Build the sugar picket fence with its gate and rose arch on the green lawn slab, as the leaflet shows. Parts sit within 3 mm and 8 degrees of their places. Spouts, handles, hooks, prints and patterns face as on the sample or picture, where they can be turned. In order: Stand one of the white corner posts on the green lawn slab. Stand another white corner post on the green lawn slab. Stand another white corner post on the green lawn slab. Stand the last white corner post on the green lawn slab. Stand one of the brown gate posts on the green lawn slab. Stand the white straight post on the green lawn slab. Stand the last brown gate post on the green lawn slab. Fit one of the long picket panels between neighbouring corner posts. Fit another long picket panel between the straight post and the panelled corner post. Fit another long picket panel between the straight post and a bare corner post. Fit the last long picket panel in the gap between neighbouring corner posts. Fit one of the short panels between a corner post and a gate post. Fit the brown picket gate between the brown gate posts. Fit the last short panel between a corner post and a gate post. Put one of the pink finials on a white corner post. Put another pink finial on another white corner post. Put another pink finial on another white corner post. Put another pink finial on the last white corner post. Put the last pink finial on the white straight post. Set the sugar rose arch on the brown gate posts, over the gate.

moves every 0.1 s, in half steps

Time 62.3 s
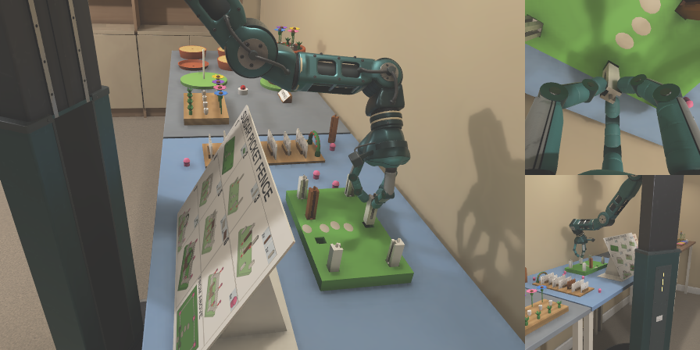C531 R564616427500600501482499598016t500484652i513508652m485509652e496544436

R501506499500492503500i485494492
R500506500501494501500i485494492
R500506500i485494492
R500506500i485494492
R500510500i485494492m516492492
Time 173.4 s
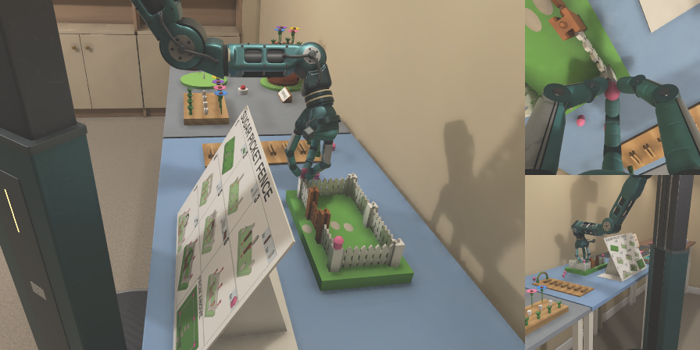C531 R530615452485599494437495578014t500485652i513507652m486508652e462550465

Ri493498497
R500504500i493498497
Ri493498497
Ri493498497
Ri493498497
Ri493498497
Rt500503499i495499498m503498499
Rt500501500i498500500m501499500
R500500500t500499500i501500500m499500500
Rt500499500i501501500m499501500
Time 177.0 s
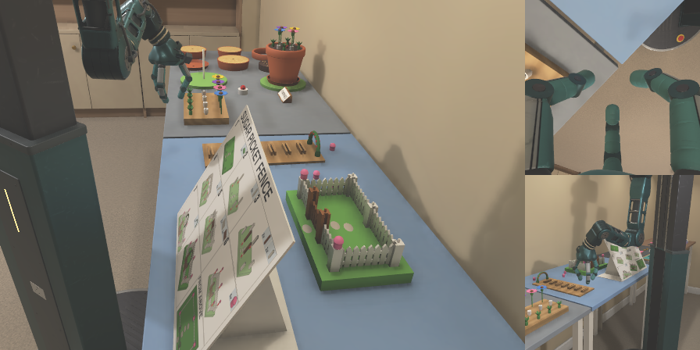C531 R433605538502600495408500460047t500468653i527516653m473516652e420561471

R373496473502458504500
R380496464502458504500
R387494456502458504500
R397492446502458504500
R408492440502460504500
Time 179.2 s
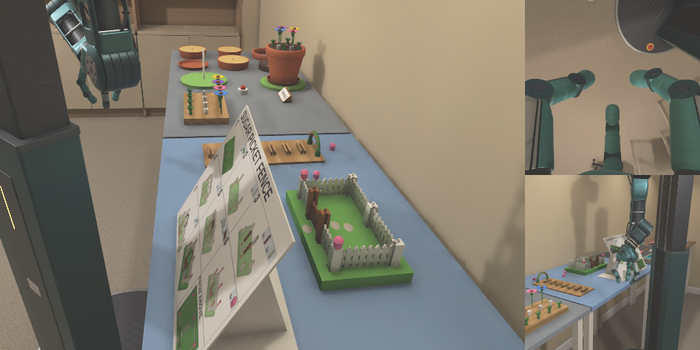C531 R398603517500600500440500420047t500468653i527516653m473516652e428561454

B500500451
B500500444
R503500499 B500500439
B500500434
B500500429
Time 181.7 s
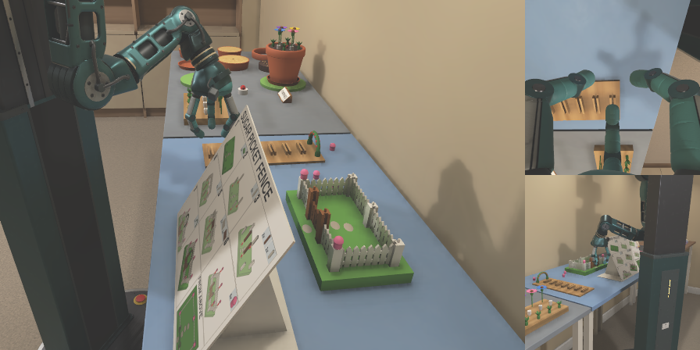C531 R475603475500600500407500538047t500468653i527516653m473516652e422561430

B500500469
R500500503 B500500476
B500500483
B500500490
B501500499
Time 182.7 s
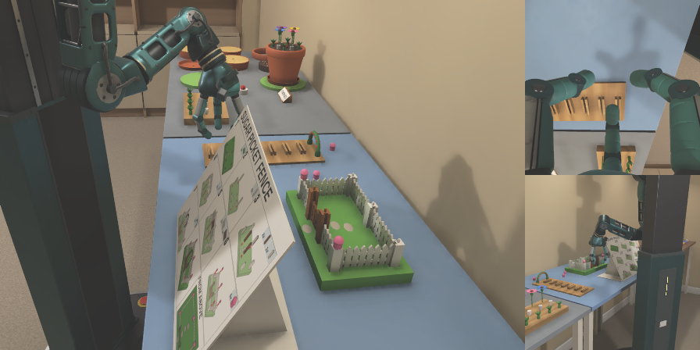C531 R479603476501600500405500533047t500468653i527516653m473516652e427561428

B528502567
R501500501499498501500 B530502575
B531502577
R500500503500500500500 B531502577
B531502577
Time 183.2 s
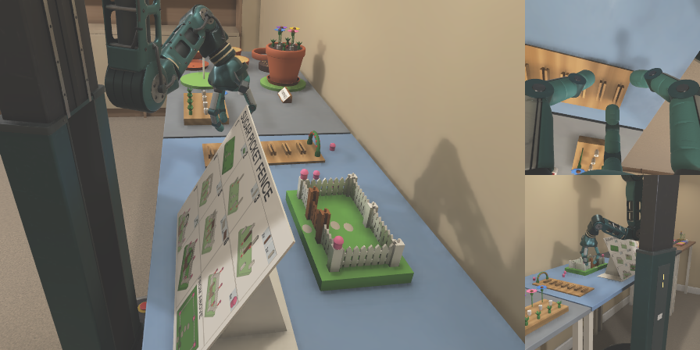C531 R484603490500600500400500505047t500468653i527516653m473516652e446561429

B529502573
B526502566
B523502557
R499500498 B519501545
B514501533
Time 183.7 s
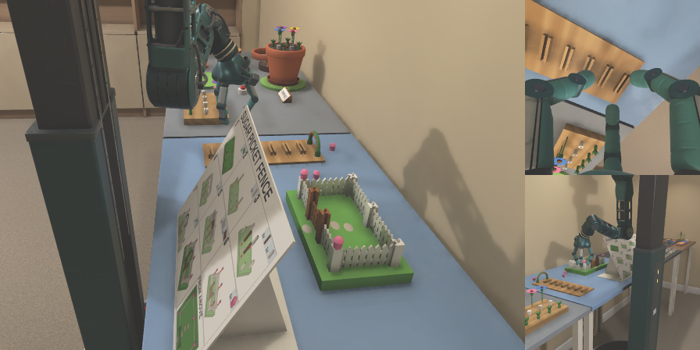C531 R485603500500600500401500484047t500468653i527516653m473516652e462561433

B508501521
R497498499
R497498499
hold
hold
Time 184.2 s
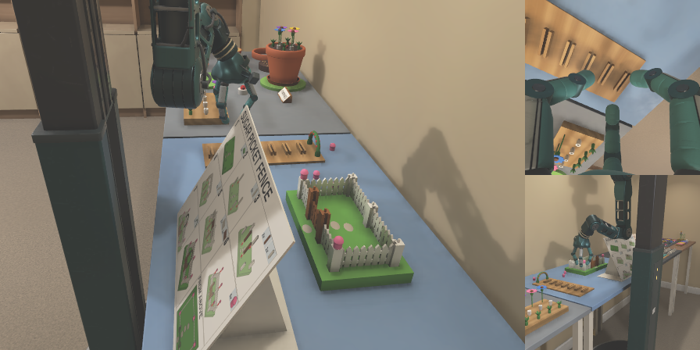C531 R484603501500600500402500481047t500468653i527516653m473516652e464561434

hold
B500500500
R507498502
R514496504
R529496511501500497500
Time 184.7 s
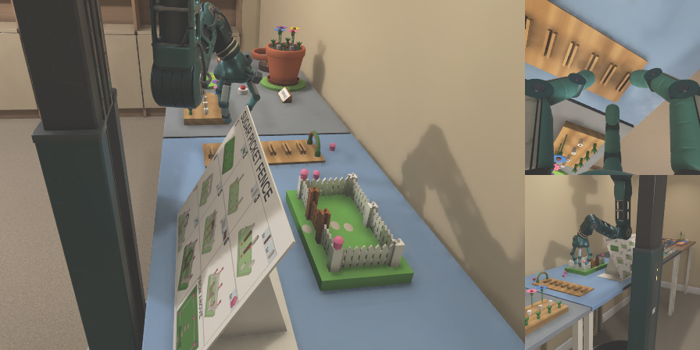C531 R486602502500600500402500481047t500468653i527516653m473516652e464561434

R549496520500498494500
R573496529501498491500
R591498533501496491500
R603500537503496491500
R608500540503496491500
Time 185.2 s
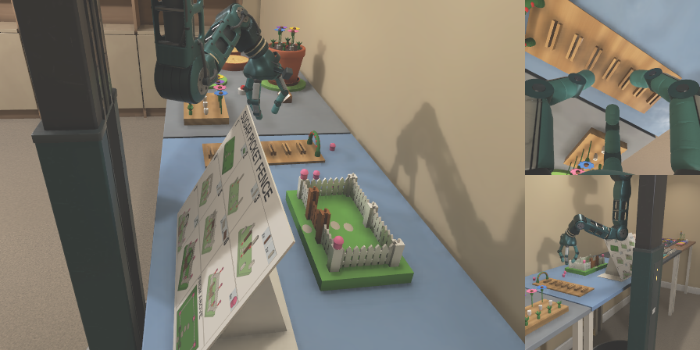C531 R508602510507600502403507479047t500468653i527516653m473516652e464562444

R611500541503498489500
R613500541503496489500
R613500541503496489500
R613502541503496489500
R611508541504496488500
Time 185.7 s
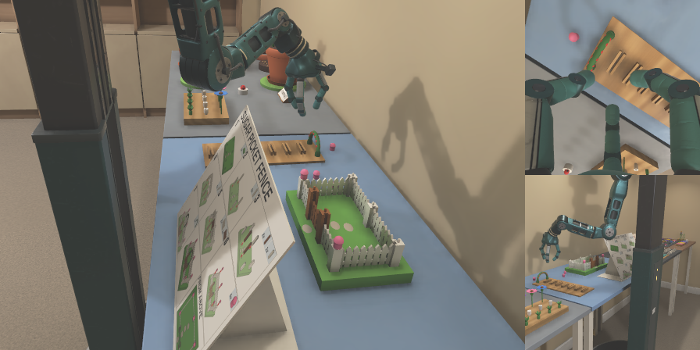C531 R538602521515599503404516476047t500468653i527516653m473516652e474560459

R606518539504496488500
R592534535503498489500
R578546531503498491500
R556558523
R537566515503498495500
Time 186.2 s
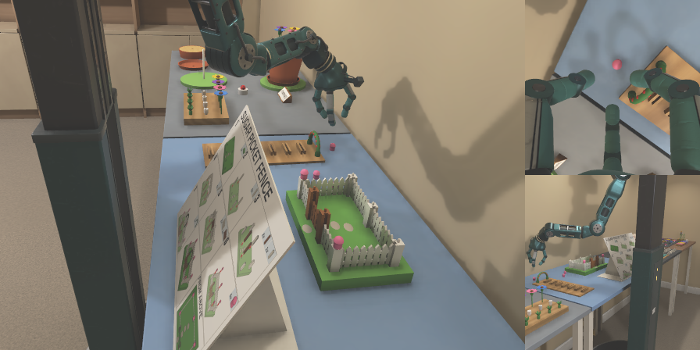C531 R559613528522597506406523475047t500468653i527516653m473516652e486555470

R517570507
R505566503
R501554502
R498544501
R498528501
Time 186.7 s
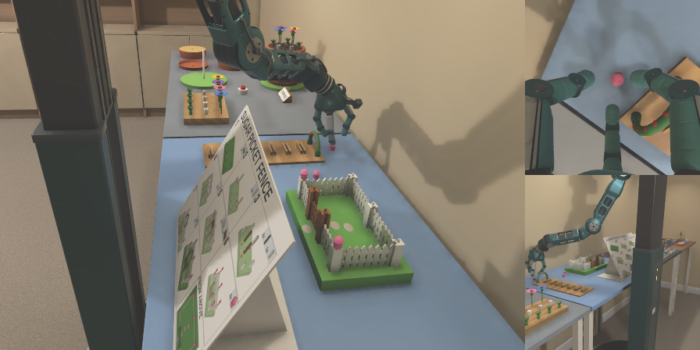C531 R560628529523597506406524474047t500468653i527516653m473516652e490552474

R500514500
R500506500
hold
hold
hold
R499510498t500506500i495497500m504498500
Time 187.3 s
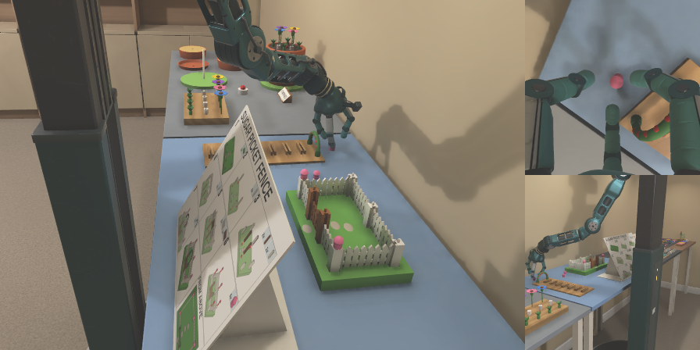C531 R560629529523597507406524474047t500468653i527516653m473516652e490552475

R499520498t500512500i490494500m509495500
R499526498t500513500i489494500m510494500
R499526498t500512500i489494500m510494500
R500520500t500506500i495497500m506497500
R500510500t500504500i495497500m504498500
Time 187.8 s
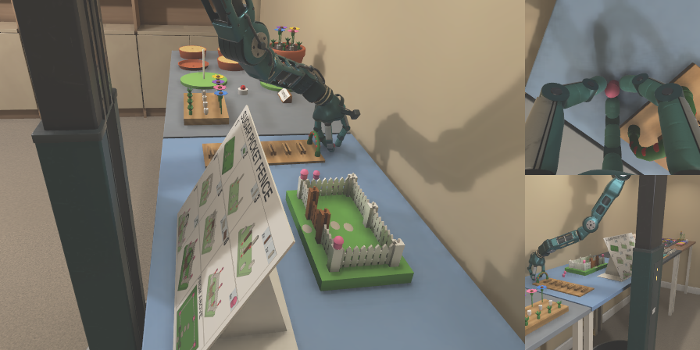C531 R560635529523597506406524474018t500484653i515509653m484509652e493550477

R500502500t500502499i497498499m502499499
Rt500505497i493496496m506497497
hold
Rt500505498i494497497
Ri495497498
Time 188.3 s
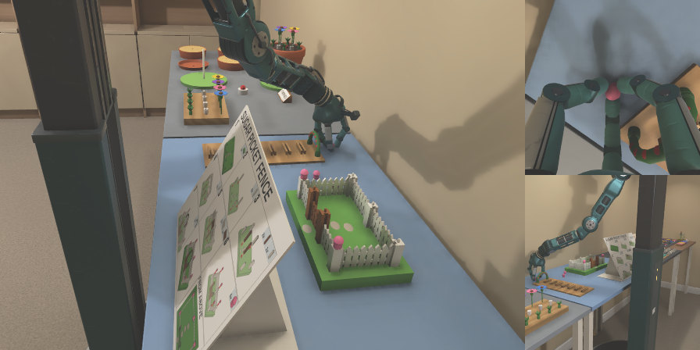C531 R560635529523597507406524474014t500485652i513507652m485508652e493550477

hold
R500494500
R501486496500502500500
R499468485500510500500
R499452473500520500500
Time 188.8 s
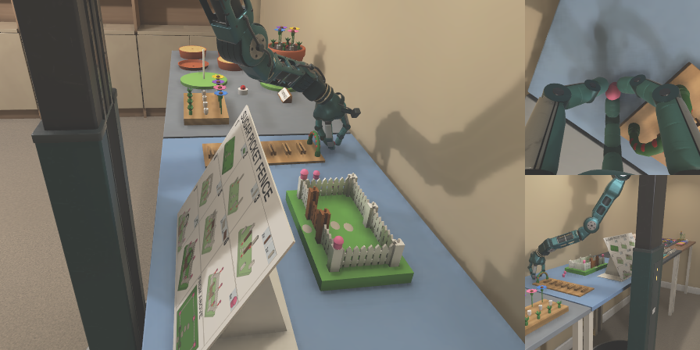C531 R560632527523597506406524477014t500486652i513508652m485508652e491552475

R499436454500532500500
R498426435498542501500
R497428421498552501500
R498436412500560500500
R501454407500564500500
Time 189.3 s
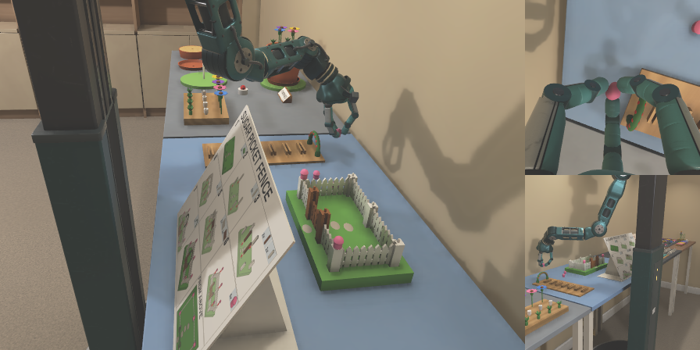C531 R559615510524597497404524516014t500486652i513508652m485508652e484557466

R500472405498566501500
R500488405498566501500
R502496405497566499500
R502498405497566499500
R500500405498566501500
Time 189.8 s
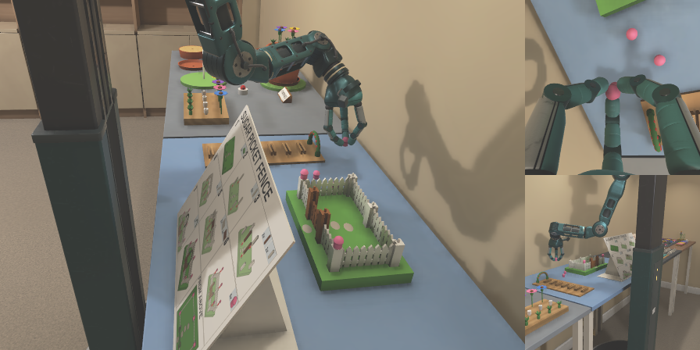C531 R559611485518597484429524566014t500486652i513508652m485508652e486557463

R500500405498564501500
R501500409498562501500
R502500417498556501500
R501502428498548501500
R499502446498538501500
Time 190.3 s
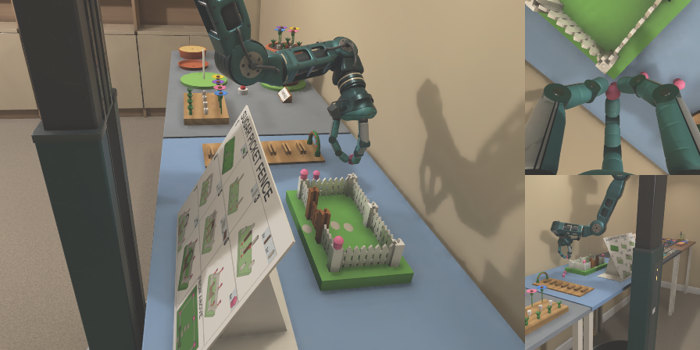C531 R559611462507597477472524593014t500486652i513508652m485508652e492556460

R500504462498526501500
R500504481498514501500
R500502494
hold
R500500500
hold
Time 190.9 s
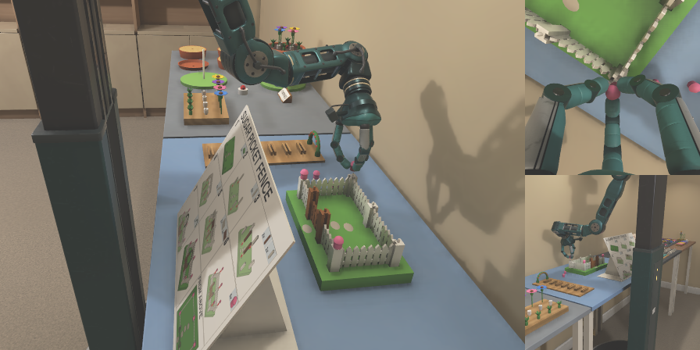C531 R559612457504597476484525596014t500486652i513508652m485508652e495555459

hold
R500504500497500499500
R502508499492500496500
R502510499
R502508499496500499500
R500506500
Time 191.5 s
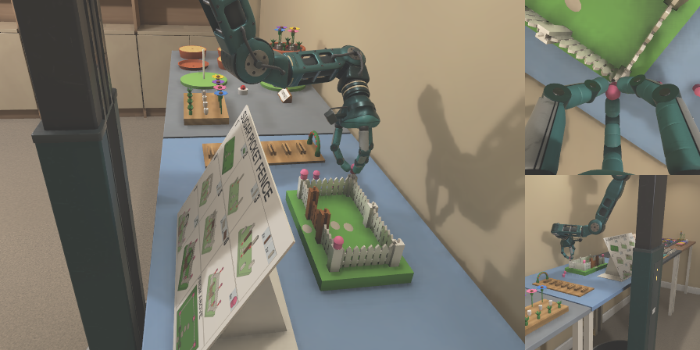C531 R559613456505596472484529595014t500486652i513508652m485508652e495555460

R500504500
R500506500
R500508500
R500508500
R500508500
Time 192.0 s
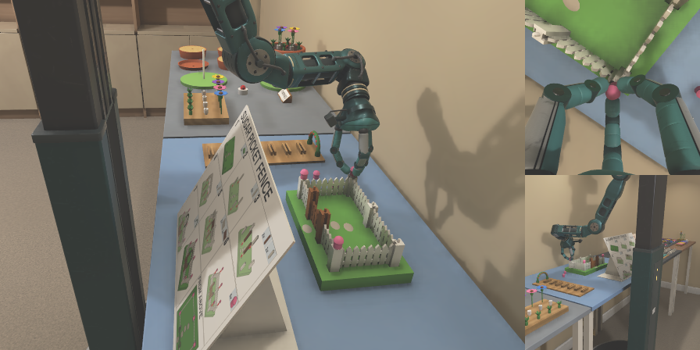C531 R559615456505596471484529594014t500486652i513508652m485508652e495554460

hold
R500502500
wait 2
Rt500502499i497499499m502498499
Rt500501500i499500500m501500500
R500500500t500499500i501501500m499501500
Rt500498500i502501500m498501500
Rt500497500i502501500m498501500
R500500500t500497500i503501500m497501500
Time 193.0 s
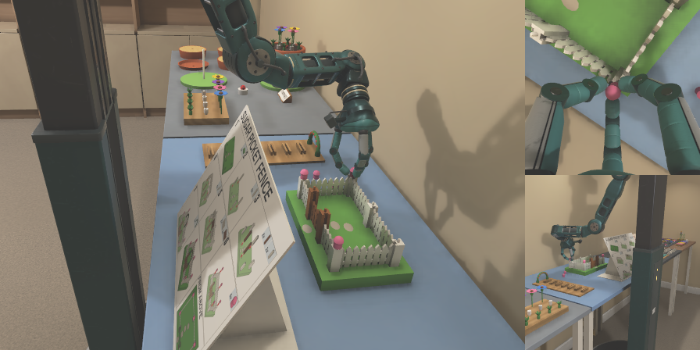C531 R559616457505596471484529594018t500483652i515509652m484509652e496554460

R500494500t500491500i508504500m493504500
R500488500t500486500i512507500m488507500
R501476502m490506501
R501468508m494503501
R506468525504502501500
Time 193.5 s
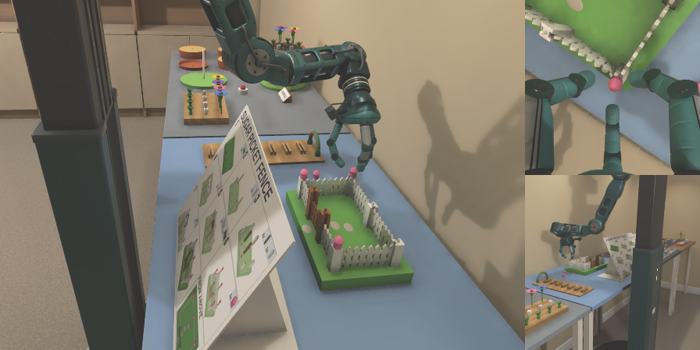C531 R559610458505596472484529595046t500469653i527515653m473516653e495554460

R513478544509504501500
R511500566513508502500
R504524581518510503500
R483542582522512503500
R460554576524512503500
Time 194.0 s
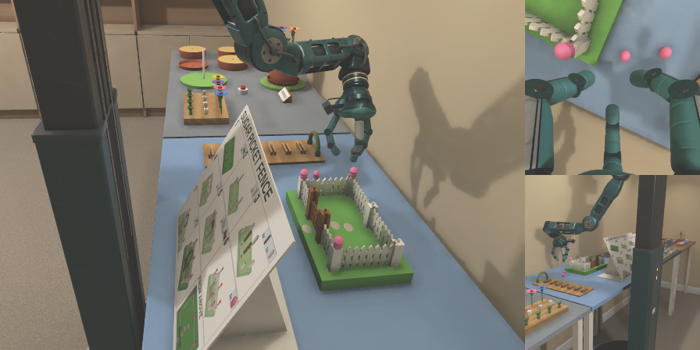C531 R558615477501599486492514599047t500468653i527516653m472516653e501550467

R439560558522510501500
R430560542519510500500
R435552526517508501500
R452540514513506500500
R473528507
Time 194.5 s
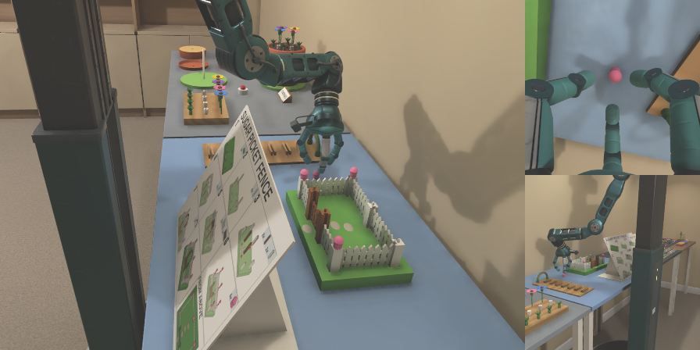C531 R544627485501600499499501600047t500468653i527516653m472516653e492554465

R491516503
R498506501
hold
hold
R500510500t500506500i495497500m506497500
